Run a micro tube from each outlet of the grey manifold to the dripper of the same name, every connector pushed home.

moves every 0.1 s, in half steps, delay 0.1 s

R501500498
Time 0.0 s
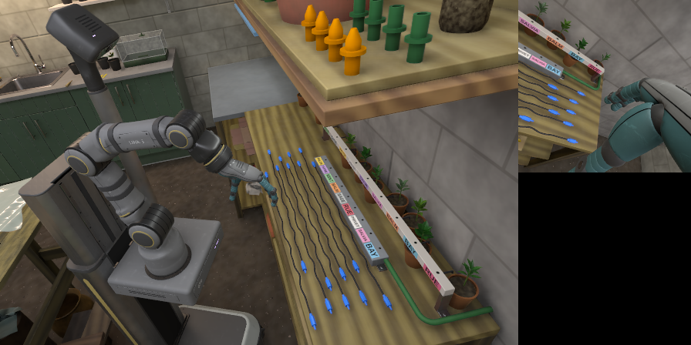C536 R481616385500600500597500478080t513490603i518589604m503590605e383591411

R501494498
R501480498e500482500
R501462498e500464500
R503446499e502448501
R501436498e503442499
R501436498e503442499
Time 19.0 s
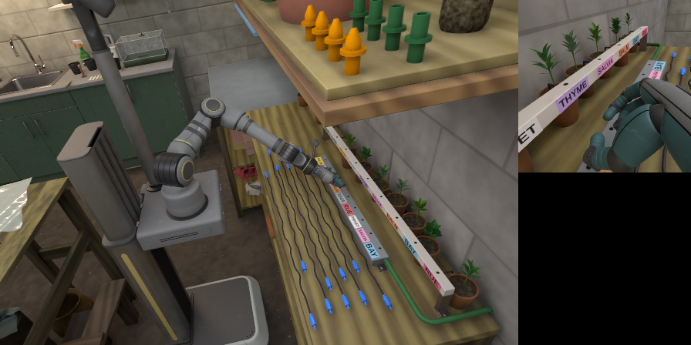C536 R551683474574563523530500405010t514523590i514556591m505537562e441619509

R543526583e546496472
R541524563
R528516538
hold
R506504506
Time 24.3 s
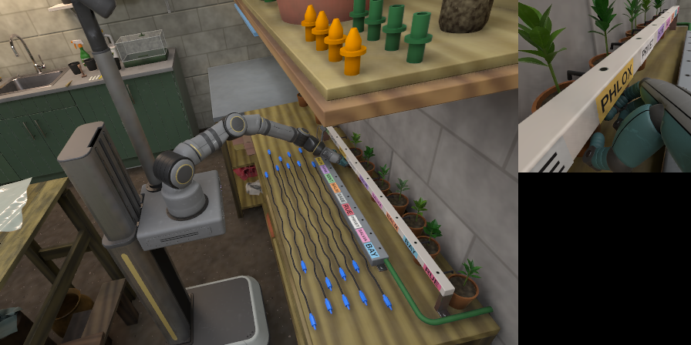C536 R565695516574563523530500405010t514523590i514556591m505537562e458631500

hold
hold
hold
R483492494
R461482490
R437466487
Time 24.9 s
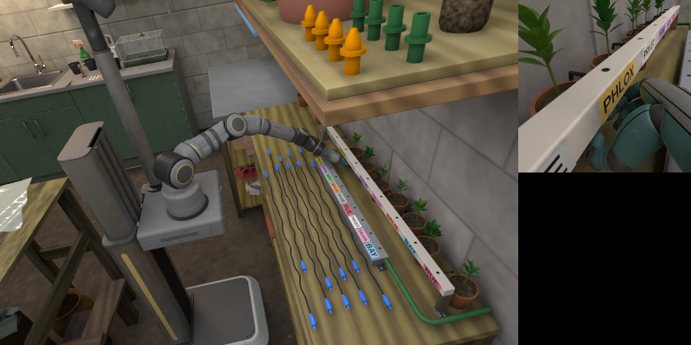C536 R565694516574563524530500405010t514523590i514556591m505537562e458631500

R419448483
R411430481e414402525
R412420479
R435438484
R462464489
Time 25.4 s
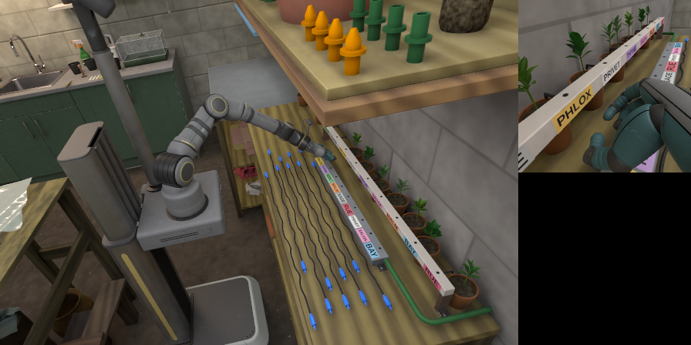C536 R549683513574563524531500405010t514523590i514556591m505537562e444614505

hold
hold
hold
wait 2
B494506500
B485517500
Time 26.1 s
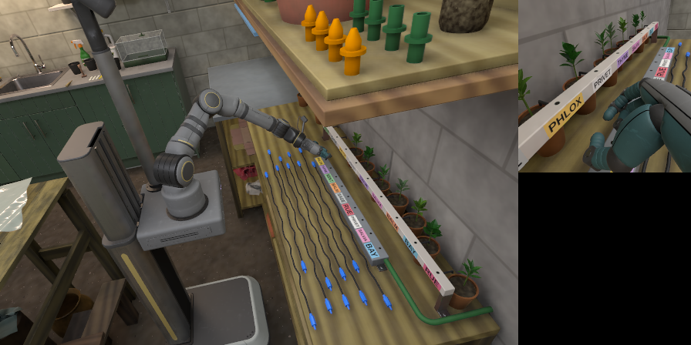C536 R546680513574563524531500405010t514523590i514556591m505537562e440609505

B474528499
B467536499
B463541499
B463541500
B466537500
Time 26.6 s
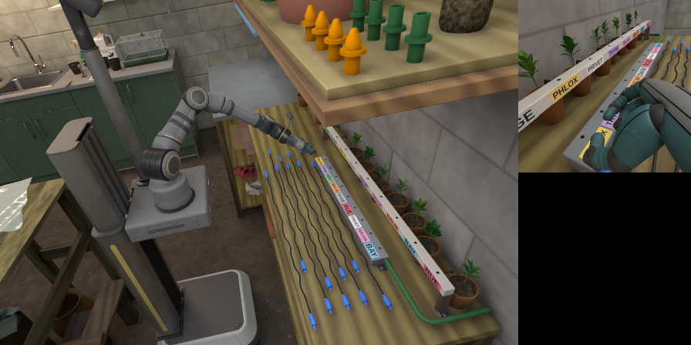C536 R530680525574563524530500405010t514523590i514556591m505537562e424609518

B472530499
B482520499
B493509500
hold
hold
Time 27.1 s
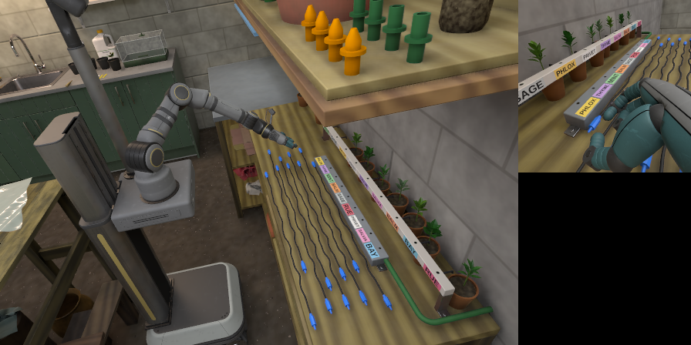C536 R515679536574563523530500405010t514523590i514556591m505537562e409609529

hold
hold
hold
hold
hold
hold
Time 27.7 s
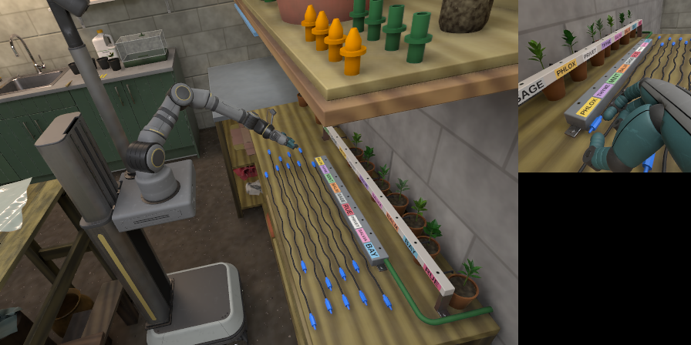C536 R515680536574563523530500405010t514523590i514556591m505537562e410609529

R502504492499498502500
R507512481498496508500
R513520468496492514500e528486477
R516528456497488520500e541478464
R516536447496482526500e549472450
R515540441497476528500e555468440
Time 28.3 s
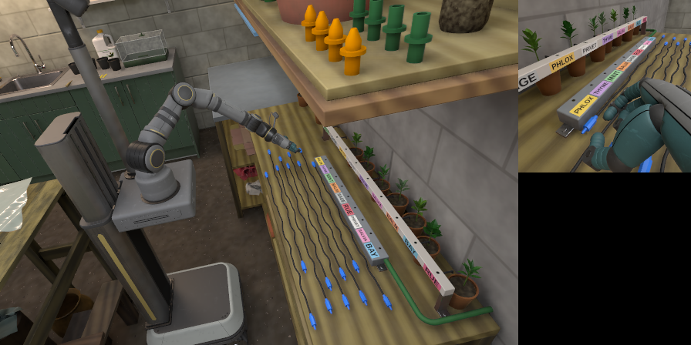C536 R517683531568569525535500406010t514523590i514556591m505537562e413607526

R511540441499470532500e558462425
R507534443502462532500e559458412
R500526453506456532500e553454399
R494510464511448528500e545452389
R488492478514442523500e534452383
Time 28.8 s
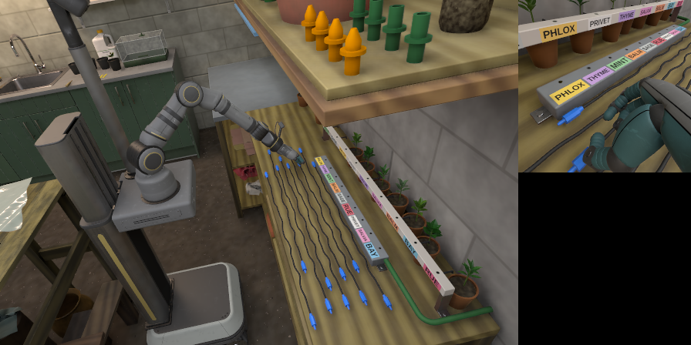C536 R517691521544581539554510417010t514523590i514556591m505537562e424600512

R483470490517438515500e520452379
R478448498516434508500e507452378
R473428502515432498500e493450381
R468412502512430491500e477454388
R463404499507430485500e467458397
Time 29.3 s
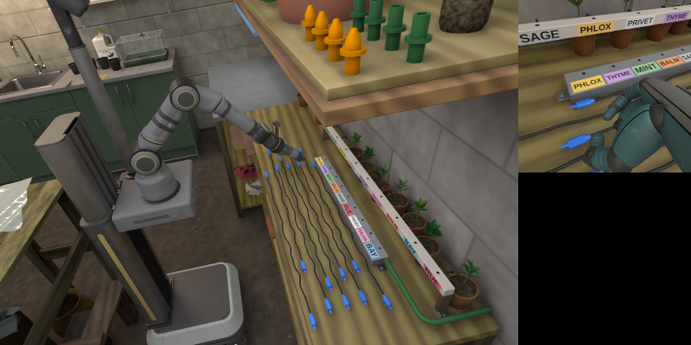C536 R513684521516578560583522449010t514523590i514556591m505537562e428591488

R458404493503430480500e458460411
R453408488496434479500e452464426
R451418484492438479500e448468440
R449430483488444481500e449472452
R450444481485450482500e454476465
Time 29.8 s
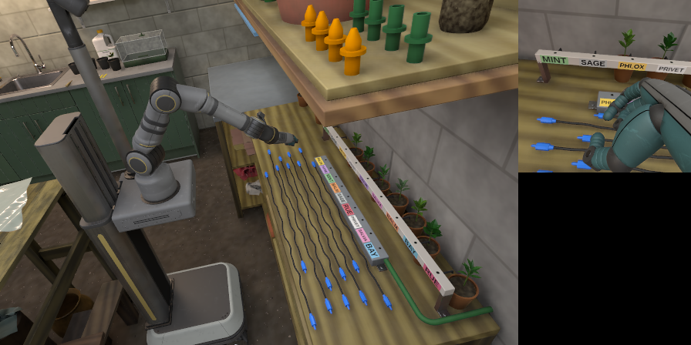C536 R504665519498578562599509491010t514523590i514556591m505537562e419583471

R455458482486458484500e460480473
R464470482487466487500e467486482
R472480485489474491500e475490487
R483488490e485494493
R490494494497490498500e492496498
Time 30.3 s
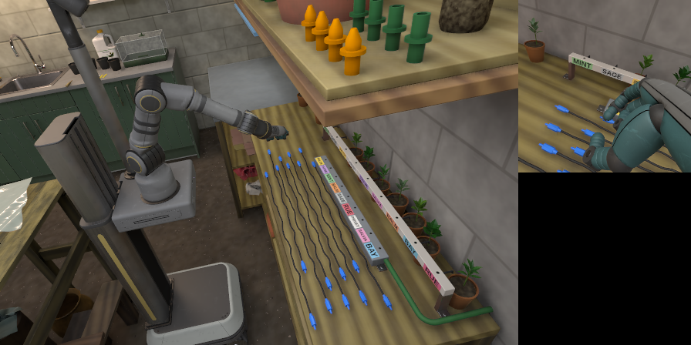C536 R495658516491584553599500516010t514523590i514556591m505537562e411579465

Re498500499
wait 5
R502500501
hold
hold
hold
R494518494500502500500
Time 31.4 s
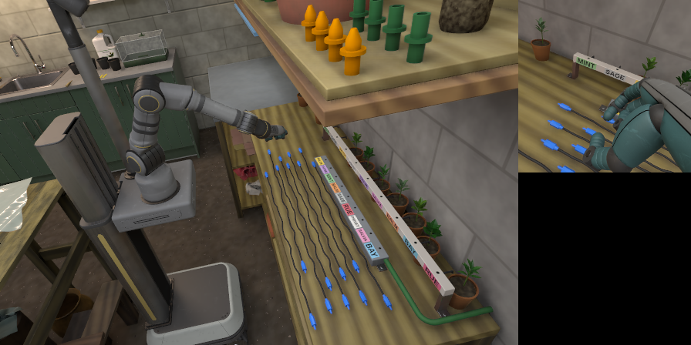C536 R494658516490585552598500519010t514523590i514556591m505537562e410578465

R487540487
R477566476
R472582469
R467596466
R465600465499500502500
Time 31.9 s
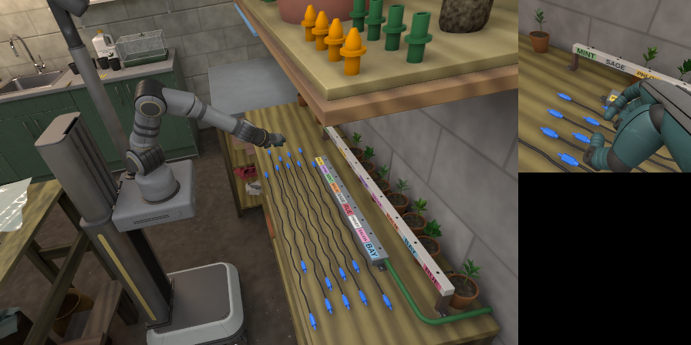C536 R492666513490585552598500518010t514523590i514556591m505537562e412581459

R465598465
R468590468
R472576473
R478558479
R486538489
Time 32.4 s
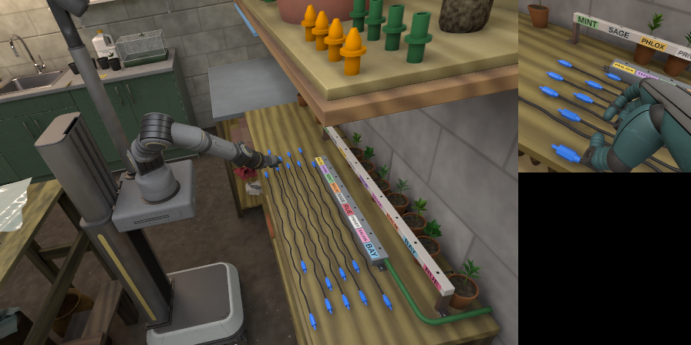C536 R485685506490585552598501518010t514523590i514556591m505537562e417597437

hold
hold
hold
hold
R498506518501500494500
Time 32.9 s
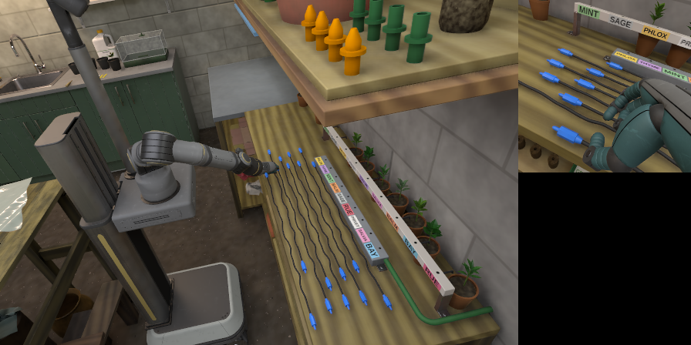C536 R483690505490585552598500518010t514523590i514556591m505537562e417604431

R499512539501500487500
R499520563504502479500
R501522575504502474500
R503526575505504473500
R503528568506504475500
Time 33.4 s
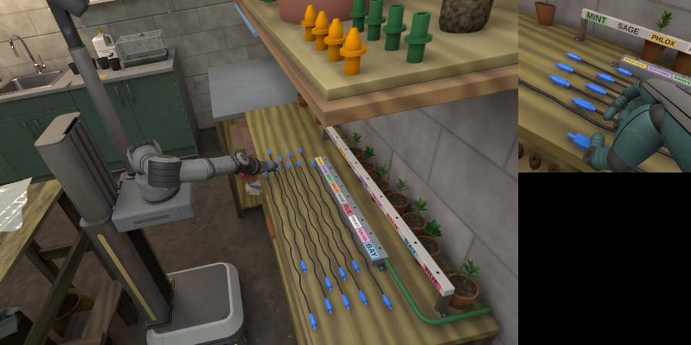C536 R483693513497585553598492518010t514523590i514556591m505537562e419623423

R501530548
R499530528504502490500
R491524511
R483514501500500500500
R480508487496500510500
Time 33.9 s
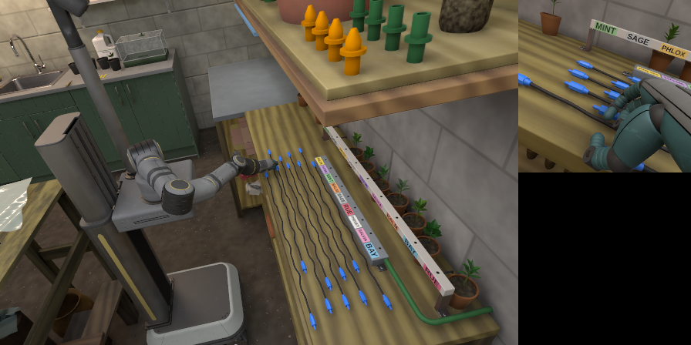C536 R483699522508583555597480516010t514523590i514556591m505537562e421643423

R480508476495500520500
R490508463494500529500
R501506456495500532500e513398517
R512504458496500526500e506414513
R512504465e501446510
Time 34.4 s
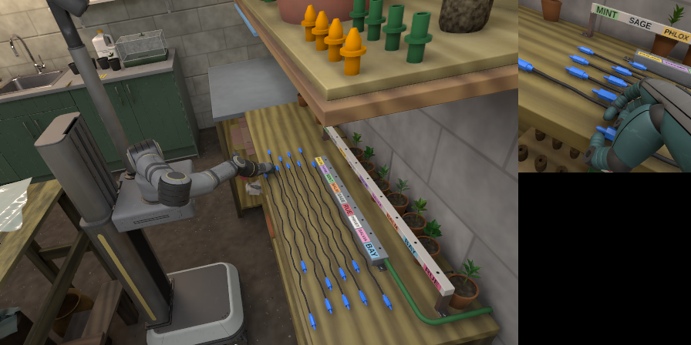C536 R480700518497585552598493517011t514523590i514556591m505537561e421632423

R512504477e498474503
R506500490m500499501e499488502
hold
hold
hold
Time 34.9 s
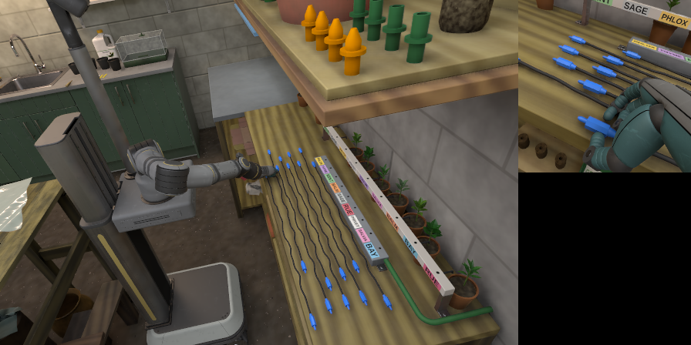C536 R481701513491585552599500517010t514523590i514556591m505536562e422625425

hold
R500498500500502500500t500505500i500495500
hold
hold
Ri500495500
Ri501495500
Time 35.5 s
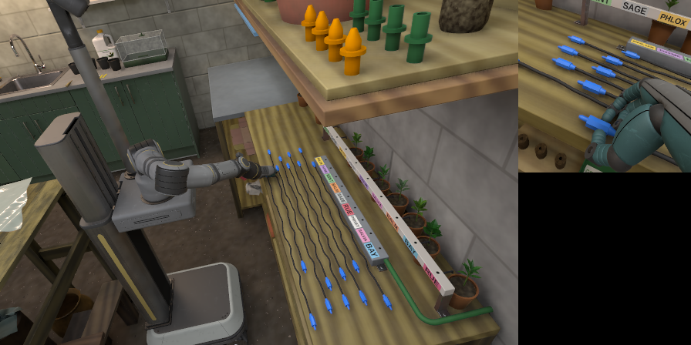C536 R481701513492585552599500516004t514527590i515552592m505536562e421625425

Rt500500499i500497498
Rt501509495i502491494m500500498
R500498500t502516490i503485489m500500497
R500482500497498498500t503517490i504485490
R500464500493496493500t503519490i504482489m500500497
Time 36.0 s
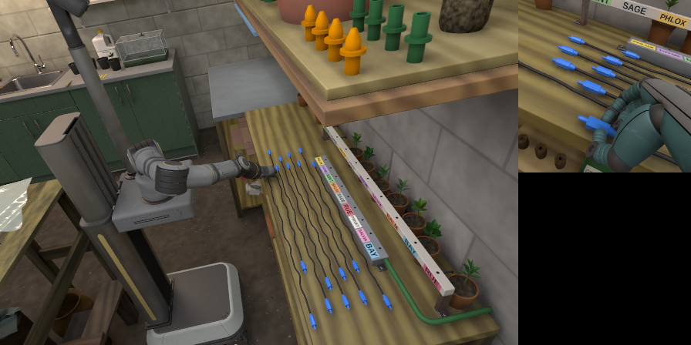C536 R481701513492585552599500516002t514528589i516549591m505536561e421625425

R505448503485490486500t502515493i503485492m500500497
R513438506479484477500t501510495i502489494
R524436507472478473500t501508496i502492495m500500497
R531438510469476470500e503424544
R540442511468476468500m500500497e506432548
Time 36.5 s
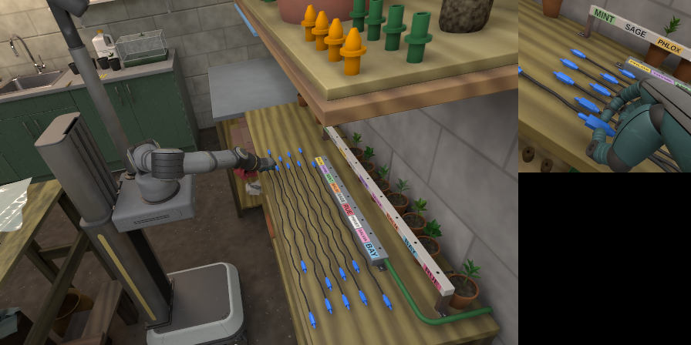C536 R483692513497591542597492524001t515528590i517549592m505536557e421614429

R545446511469476467500
R548448510469476467500
R549452511469476467500m500501499
R551454513468476468500
R552456511468478468500
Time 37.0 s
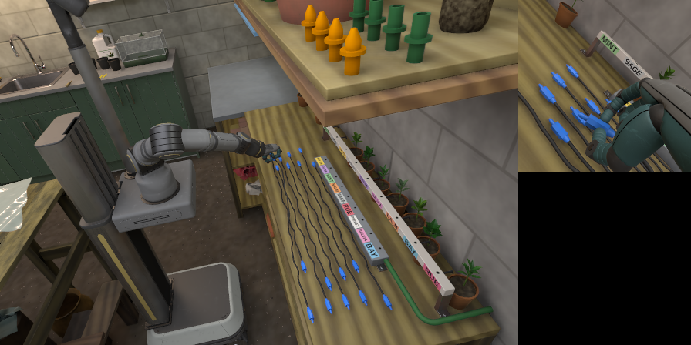C536 R492681515513597522588479543001t515528590i516549592m505536554e422601438

R552456511468478468500
R552456511469476467500
R555458510469476467500
R556460511469476467500e511488535
R558466510469478467500e513494532
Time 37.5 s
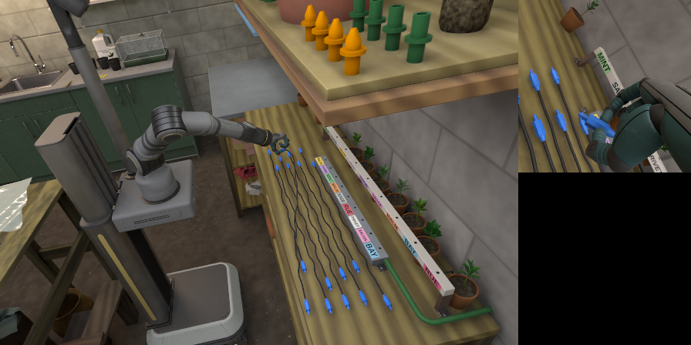C536 R503673516532595503574473562002t515528590i516549592m505537553e424594448

R559470511468478468500e517500529
R561474512468476468500
R562480510468476468500
R564486511469476467500
R565492509469476467500t501509496i501491495m500501499
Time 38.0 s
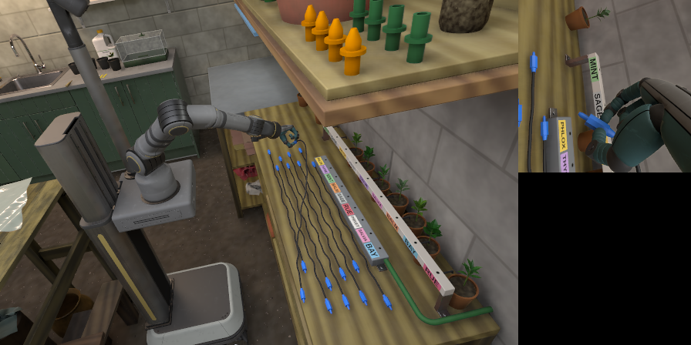C536 R516666518552585490557475578002t515528590i516549592m505537553e427594454

R567498509469478467500t501510495i501490494
R566502510469476467500t501511494i501489493
R566508510468476468500
R565512509468476468500t502512494i502488493
R566514508468478468500t501508496i499491495
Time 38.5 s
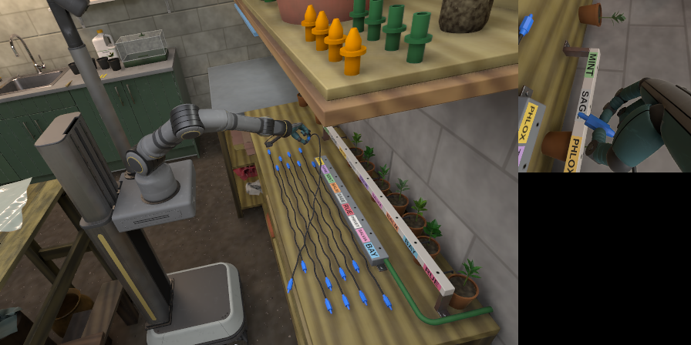C536 R530665519571568483538483591002t515528590i518549592m505538552e434601458

R566516508469478467500
R563518508471478471500i502492496
R558520510476482474500
R542514505483488482500
Ri501492495
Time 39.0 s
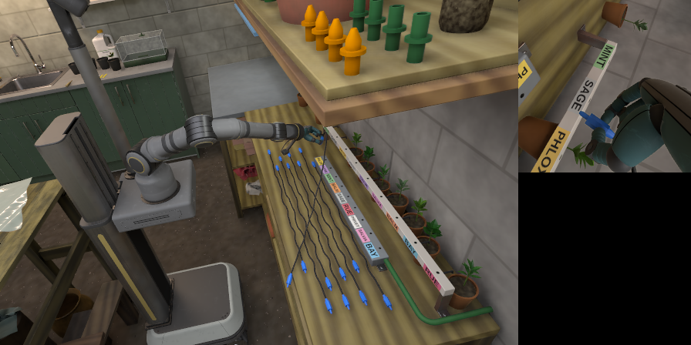C536 R543668521586548483521497598002t516528590i516548592m505538552e441612461

hold
hold
hold
hold
hold
